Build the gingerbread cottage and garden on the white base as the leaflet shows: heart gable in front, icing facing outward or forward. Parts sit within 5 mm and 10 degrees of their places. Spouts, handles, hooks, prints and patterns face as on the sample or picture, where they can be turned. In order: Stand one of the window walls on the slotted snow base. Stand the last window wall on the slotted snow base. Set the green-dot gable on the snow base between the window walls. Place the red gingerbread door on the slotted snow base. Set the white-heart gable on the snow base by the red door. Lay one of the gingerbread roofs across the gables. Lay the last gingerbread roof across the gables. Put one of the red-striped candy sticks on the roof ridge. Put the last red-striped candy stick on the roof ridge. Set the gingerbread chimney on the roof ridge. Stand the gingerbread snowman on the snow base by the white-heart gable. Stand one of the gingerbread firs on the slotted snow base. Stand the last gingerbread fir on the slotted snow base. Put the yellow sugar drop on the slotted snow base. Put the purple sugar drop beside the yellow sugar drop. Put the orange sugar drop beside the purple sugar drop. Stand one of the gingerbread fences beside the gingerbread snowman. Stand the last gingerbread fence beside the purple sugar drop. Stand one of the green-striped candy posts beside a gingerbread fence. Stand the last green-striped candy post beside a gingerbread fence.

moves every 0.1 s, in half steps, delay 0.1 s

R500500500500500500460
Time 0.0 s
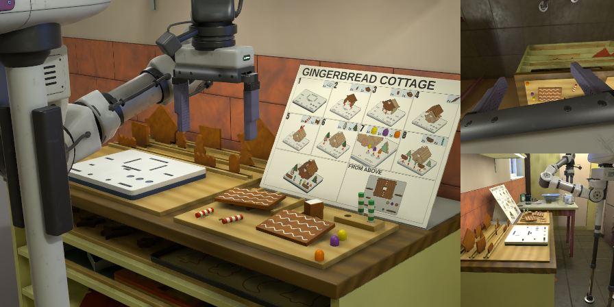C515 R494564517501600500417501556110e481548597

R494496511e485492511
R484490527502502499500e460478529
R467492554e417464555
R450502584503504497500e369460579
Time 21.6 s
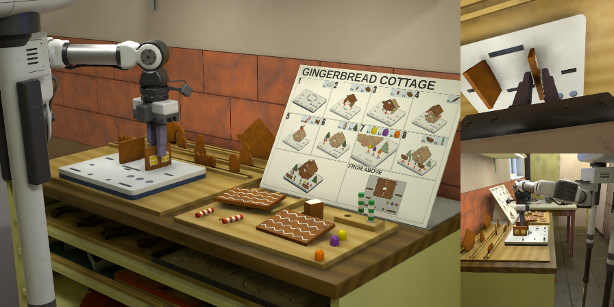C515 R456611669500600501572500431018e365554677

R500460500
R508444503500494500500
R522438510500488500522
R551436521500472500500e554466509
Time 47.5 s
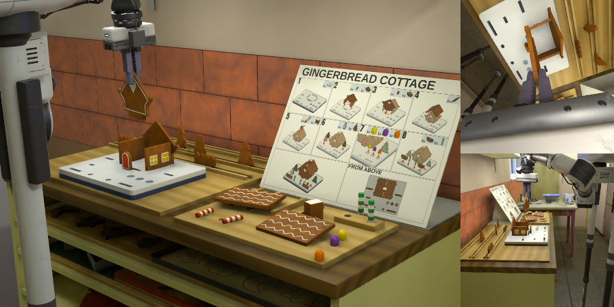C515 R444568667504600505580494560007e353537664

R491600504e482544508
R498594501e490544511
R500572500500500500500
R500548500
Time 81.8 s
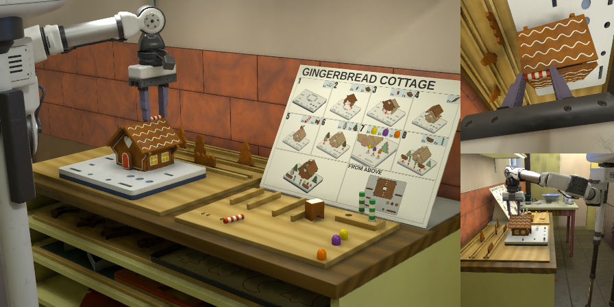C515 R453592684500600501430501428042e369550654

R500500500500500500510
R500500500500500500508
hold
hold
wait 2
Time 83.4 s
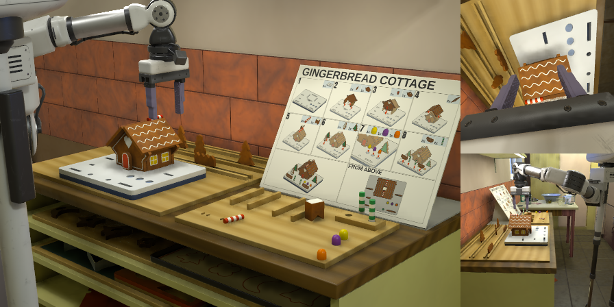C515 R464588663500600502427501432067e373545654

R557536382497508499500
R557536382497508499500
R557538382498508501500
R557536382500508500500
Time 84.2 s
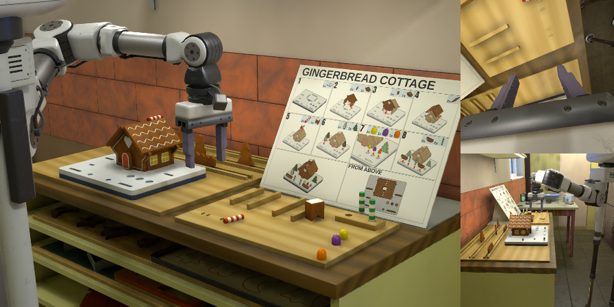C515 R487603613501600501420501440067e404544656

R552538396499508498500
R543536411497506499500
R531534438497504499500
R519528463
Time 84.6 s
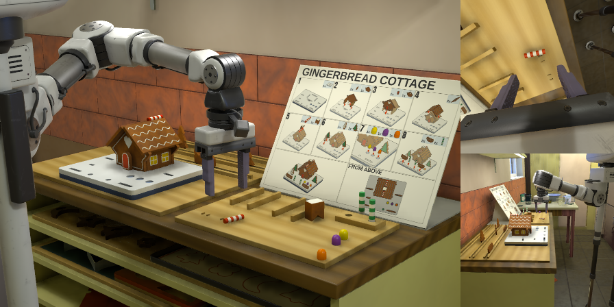C515 R497611592501600501417501444067e427544652

R508518483
R502506495
hold
hold
R501508502
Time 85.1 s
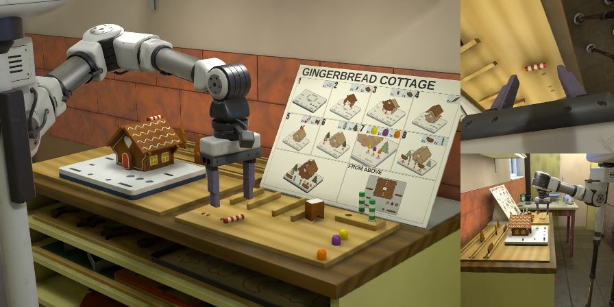C515 R499614589501600500417501444067e432546650

R503520503
R503532503
R503536503
R501532502
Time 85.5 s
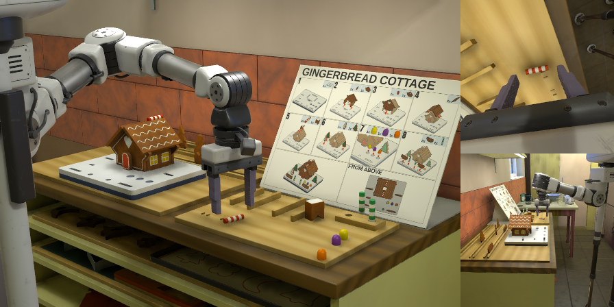C515 R500619589501600500417501444067e433548650

R500522500
R500512500
hold
hold
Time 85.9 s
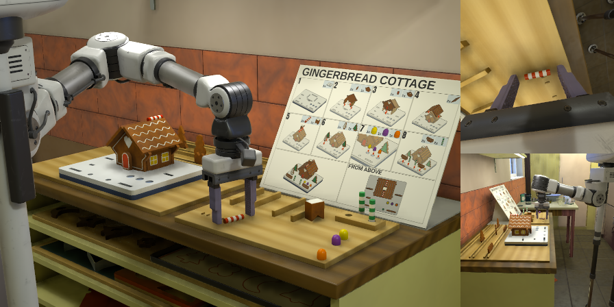C515 R500623589501600500417501445067e433550651

R500500500502500499466
hold
hold
hold
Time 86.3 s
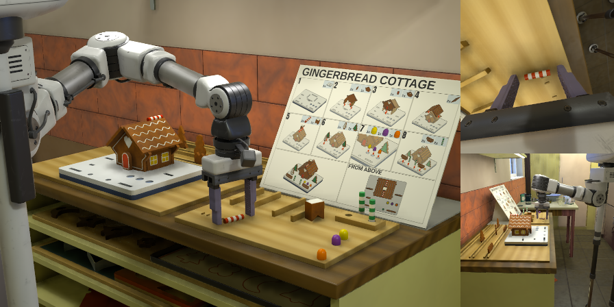C515 R500623589501600501417502445067e434550650

hold
hold
hold
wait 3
R497478503
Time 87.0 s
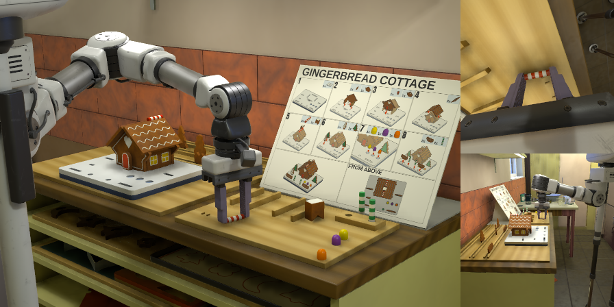C515 R500623589501600501417502445042e434550650

R490456513
R472440536500496500500
R453434562500494500500
R437438583500494500500
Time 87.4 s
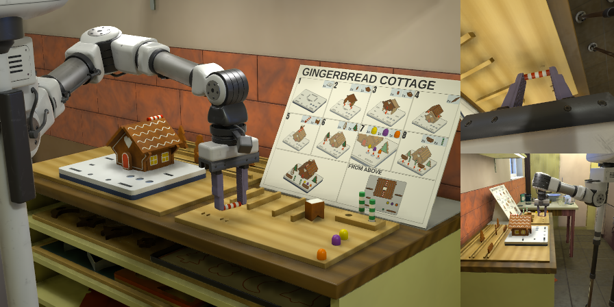C515 R497616593502600501417502444042e428546652

R428446594501494502500
R426452599501492502500e378502517
R427456601499492503500e380508510
R426458603499492503500e382504500
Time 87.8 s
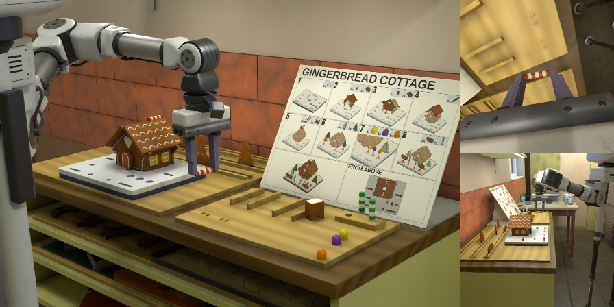C515 R483603612502600501420502440042e403543656

R426458603501492502500
R427458601500492500500
R427460601500492500500
R425458602501492502500
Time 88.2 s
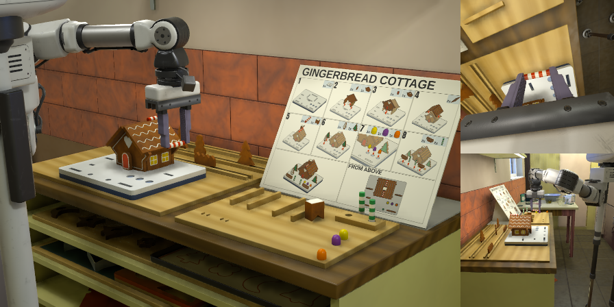C515 R468594633501600501424501435042e379545655

R425458602501492502500
R427462601501492502500
R429470600501492502500
R437488590503494501500
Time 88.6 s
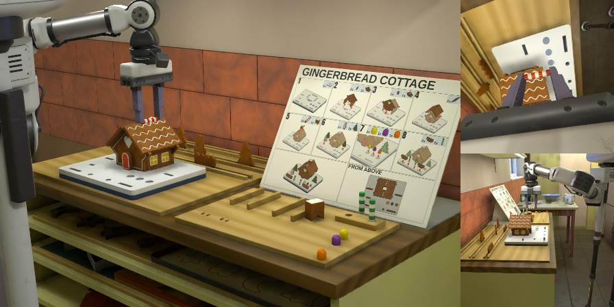C515 R454587652501600500427501431042e363546650

R449506571502496499500
R469522544500496500500e476500486
R485532520e487482486
R496522506e493482490
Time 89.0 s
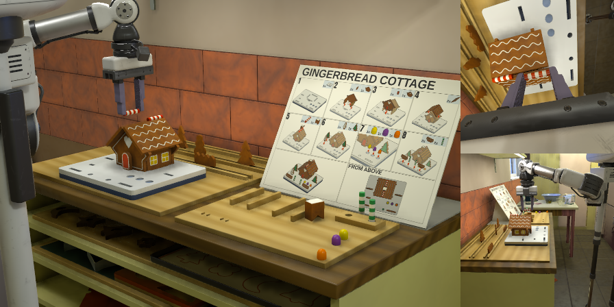C515 R441586670501600501430501428042e355548647

hold
hold
hold
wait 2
R502500499
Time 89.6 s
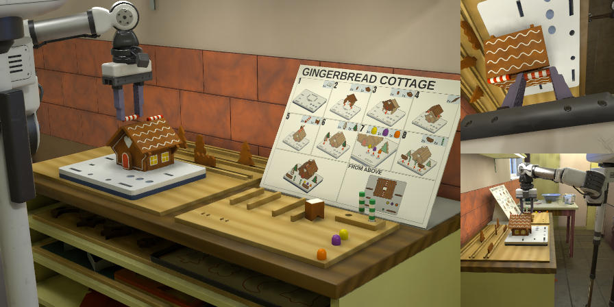C515 R440589671500600501431501428042e354546646

hold
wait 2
R500502500
R500508500
R500510500
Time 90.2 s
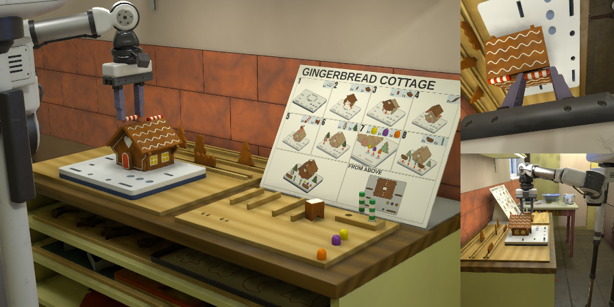C515 R441589671500600501431501428042e354546646

R500510500
R500508500
R499510498
R499510498
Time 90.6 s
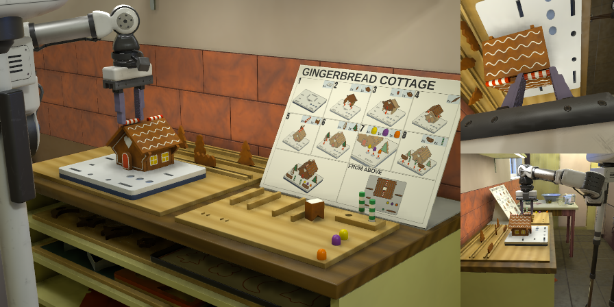C515 R441591671500600501431501428042e354547646

hold
hold
hold
hold
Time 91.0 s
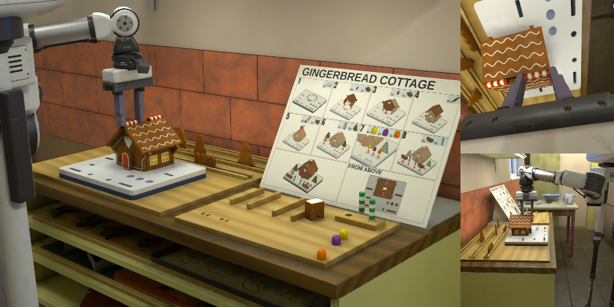C515 R441592670500600501431501428042e354547646

R501502502500500500510
R501502502500500500508
hold
R500500500
hold
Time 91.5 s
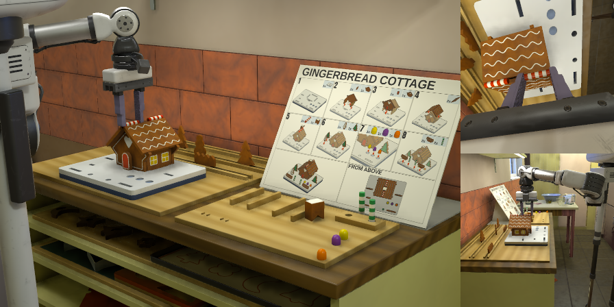C515 R441592671500600501431501428048e354547646

hold
hold
hold
R501482497
R508464494
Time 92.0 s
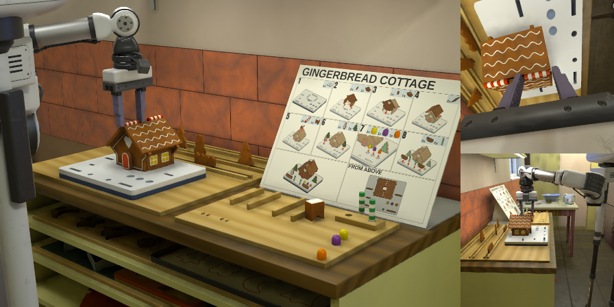C515 R441592671500600501431501428050e354547646

R529458476500502500500
R553466457500506500504
R576480440500508500500
R592496426500508500500
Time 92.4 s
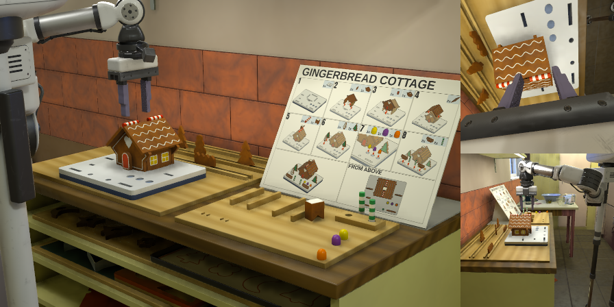C515 R446585666500600501429501429050e358543647

R597510419500508500500
R599516418500508500500
R600518420499508498500
R598518421499508498500e606508522
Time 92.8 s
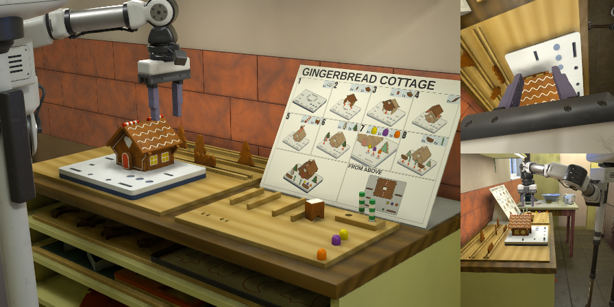C515 R466586649500600501425501433050e376539652

R597518419500510500500e613524522
R599520418500510500500
R600520420499508498500
R598518421499508498500
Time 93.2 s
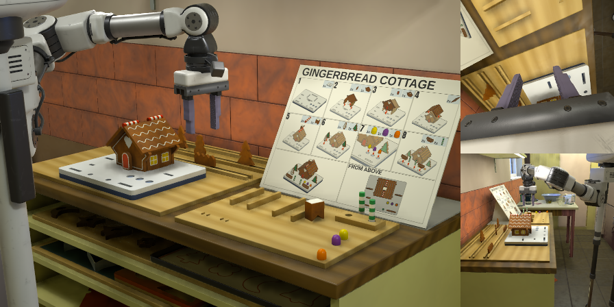C515 R484589634500600501422501438054e400541656

R597518419500510500500
R599518418500510500500
R600518420499508498500
R598518421499508498500
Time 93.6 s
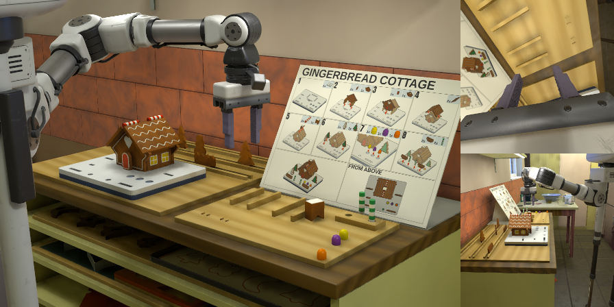C515 R508593615500600501417500444054e425541651

R598522421499508498500
R595528423499508498500
R584538434501508497500
R568542447502506499500
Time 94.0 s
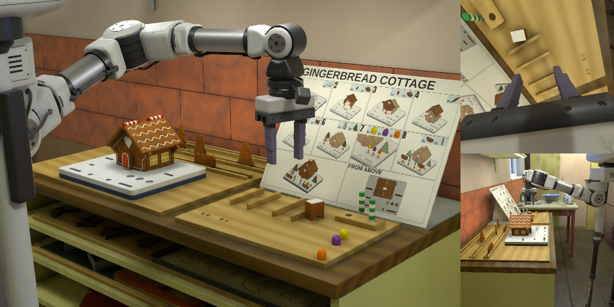C515 R526597600500600500415500448054e448544640

R544542467500504500500
R521536484499502498500
R506522495
hold
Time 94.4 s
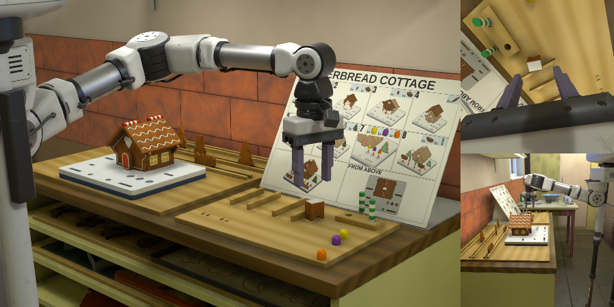C515 R538606590500600500413501451054e458549633

hold
R501500502
R501502502
R503512503500502500500
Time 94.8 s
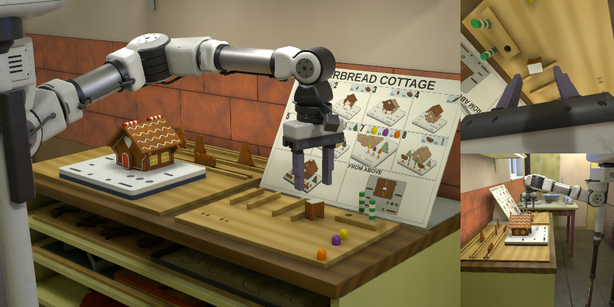C515 R539607589501600500413501452054e458550633

R503524503500504500500
R503540503
R503550503500502500500
R503546501
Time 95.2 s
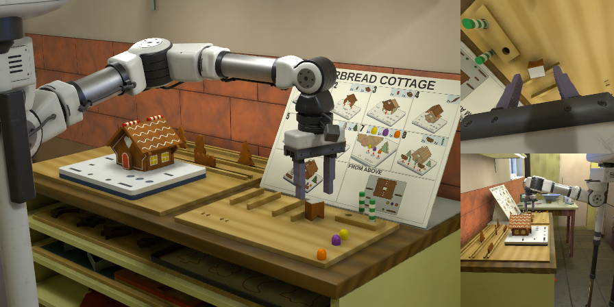C515 R539614590501600500412501453054e459552634

R500532500
R500514500
hold
R500500500
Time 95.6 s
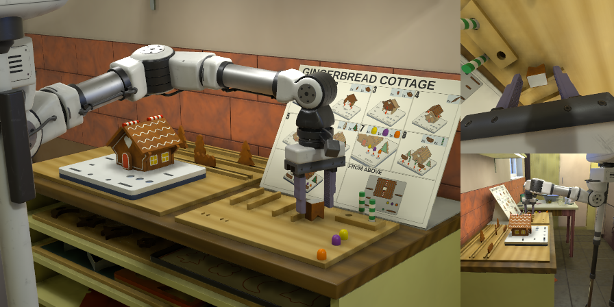C515 R540619590501600500411501454054e460556634

R500500500500500500466
hold
hold
hold
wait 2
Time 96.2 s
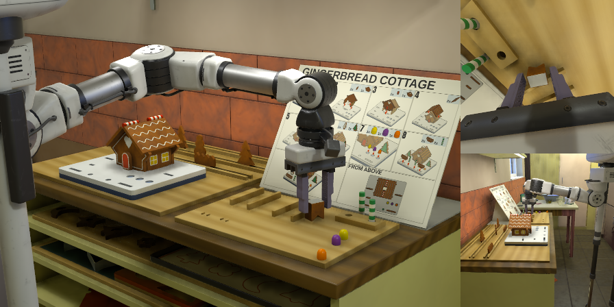C515 R540619590501600500411501454036e460556634

hold
hold
hold
R500500500500500500490
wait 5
R498480501
R494454505500502500500
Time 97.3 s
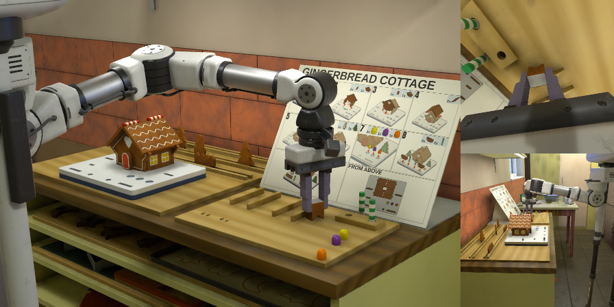C515 R540619590501600500411501454028e460556634

R475428522500510500500
R455418542500518500500
R434424563500526500500
R418440576501532502500
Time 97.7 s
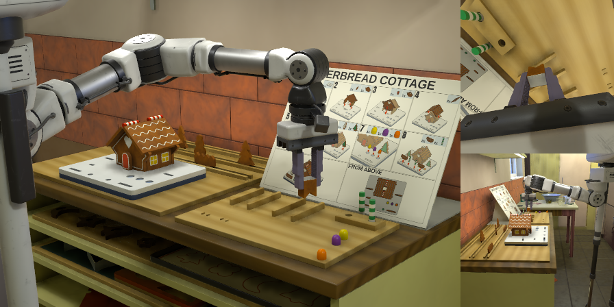C515 R535606595502600500409502460028e454549638

R409456585501534502500
R405466586499536503500
R404470589499536503500
R404472589501538502500
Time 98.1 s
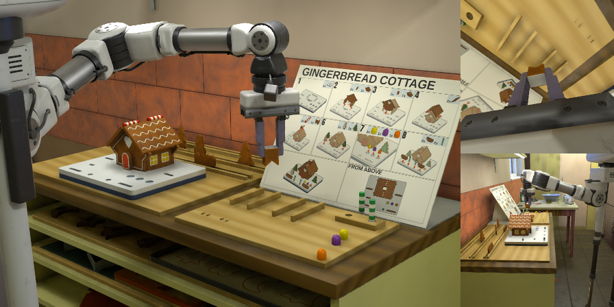C515 R519597609502600501402502479028e433545649

R404472589501538502500
R406472588498536501500
R406472588498536501500
R404472589501538502500
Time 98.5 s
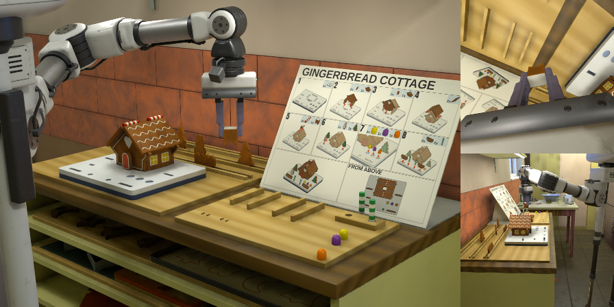C515 R497590630501600501400501509028e410546656

R404472589501538502500e396492498
R406472588501536502500e397484489
R406470588500536500500e405494488
R406472588500536500500e410486479
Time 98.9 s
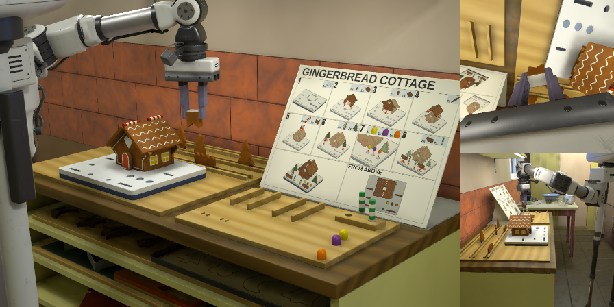C515 R479585647501600501405501533028e388546657

R405476591501538502500e417486476
R407482586501536502500e427498478
R418496576500532500500e437496478
R434514563500526500500e450498481
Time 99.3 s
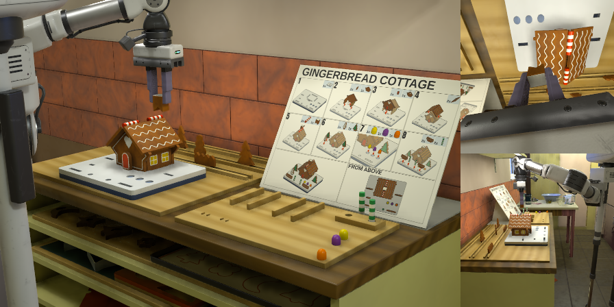C515 R459579666500600501418500557028e370545653

R458528539503518501500
R482534519
R496524506
hold
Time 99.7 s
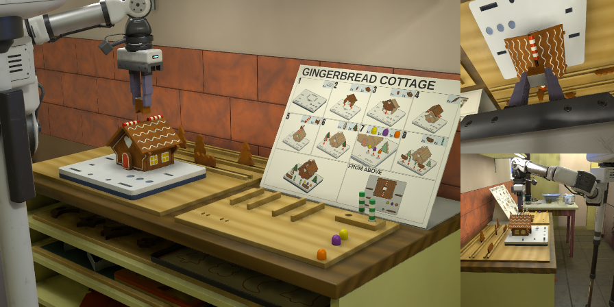C515 R447583677500600501428499569028e362546650

hold
hold
hold
R501504497
R501510497
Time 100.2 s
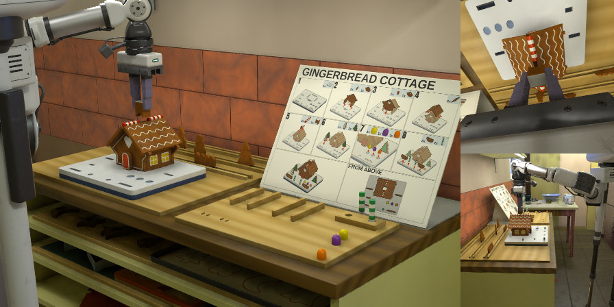C515 R447584677500600501428499569028e362547650

R500510500
R500508500498500501500
R500508500
R500508500
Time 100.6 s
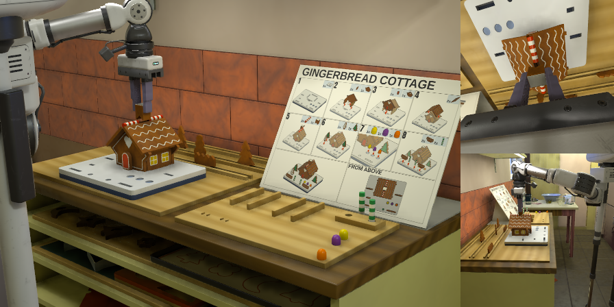C515 R447586677500600501428499569028e362548651

R500508500
R500508500
R500510500
R500508500
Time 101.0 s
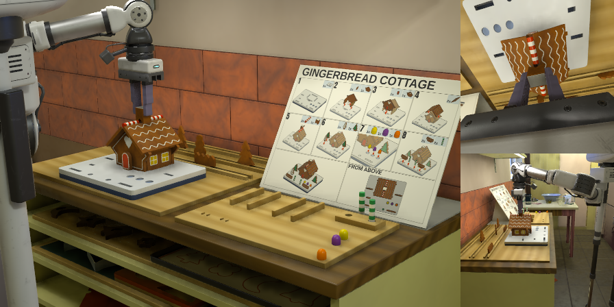C515 R447588677500600501428499569028e362549651

R500506500
R500504500
hold
R500500500
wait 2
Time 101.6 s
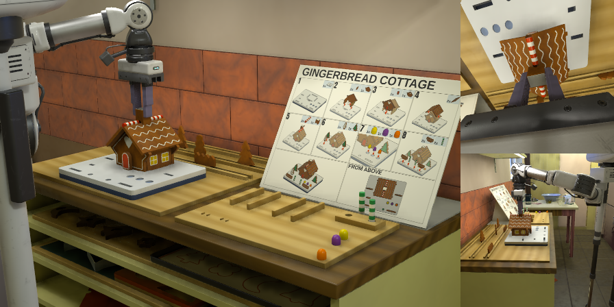C515 R447589677500600501428499569028e362549651

hold
hold
hold
R500500500500500500513
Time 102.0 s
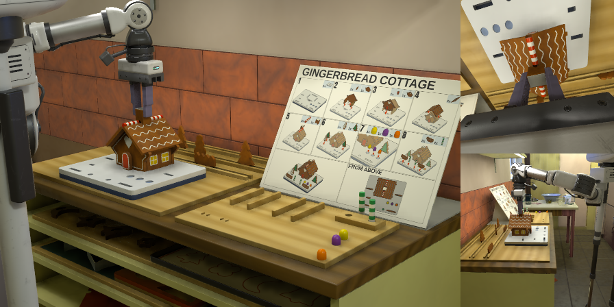C515 R447589677500600501428499569028e362549651

hold
hold
hold
hold
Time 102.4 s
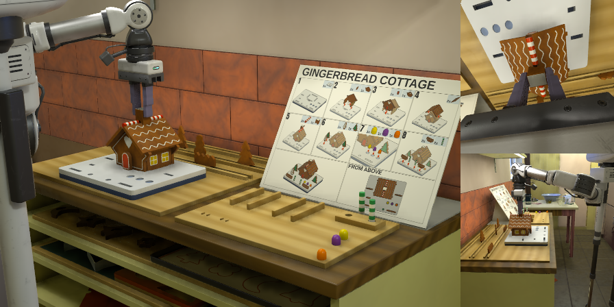C515 R447589677500600501428499569037e362549651

hold
hold
hold
R502480499
R503460501500498500500
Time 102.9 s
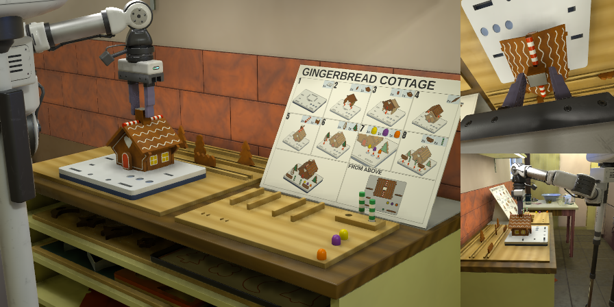C515 R447589677500600501428499569041e362549651

R509452505500488500500
R516460512500474500491
R534478526500450500500
R548496538500428500500
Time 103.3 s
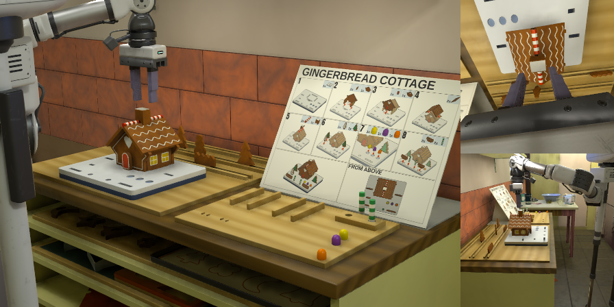C515 R450580679500600501419499559041e365544651

R556514543500414500500
R560524545502408499500
R560530545502406499500
R558534546502406499500
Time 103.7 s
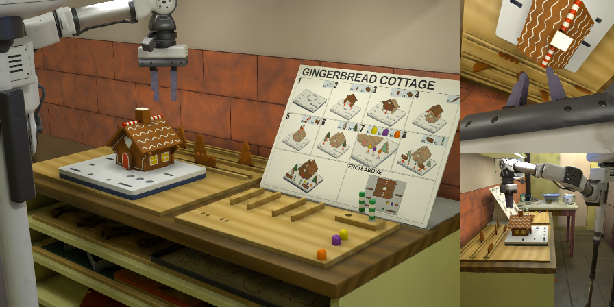C515 R462583688500600500400500500032e377541653

R558540546502408499500
R558546546502410499500
R554552542502418499500
R544556535500430500500
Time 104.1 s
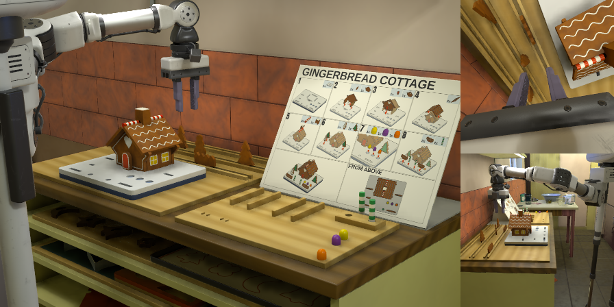C515 R474591697500600501421500439032e391542656

R530554524500454500500
R516544512502476499500
R506524504502490499500
hold
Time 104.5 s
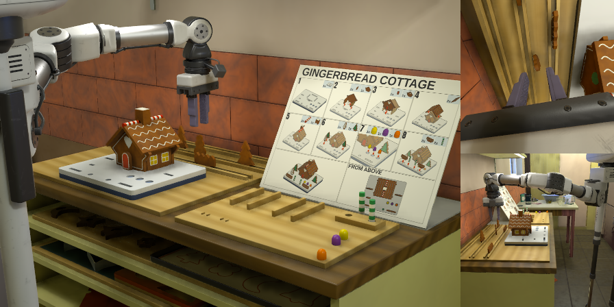C515 R479601702500600501443501418032e400547658

hold
hold
hold
R500506500500490500500
R500512500500480500500
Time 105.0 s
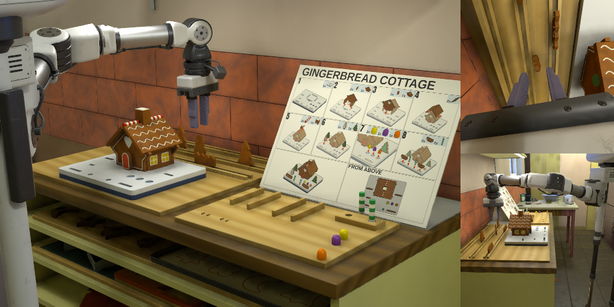C515 R479601702500600501443501418032e399548658

R500522500500476500500
R498528501500478500500
R498538501500486500500
R500542500
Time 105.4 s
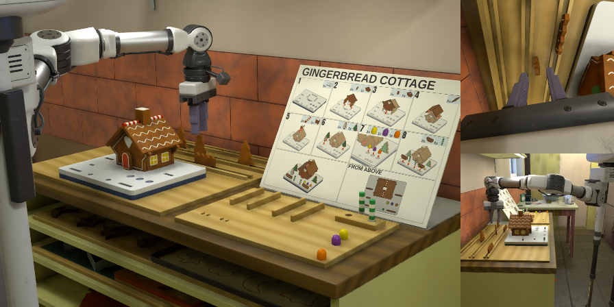C515 R479605702500600501456501410032e399549658

R502536499
R500524500
R500512500
hold
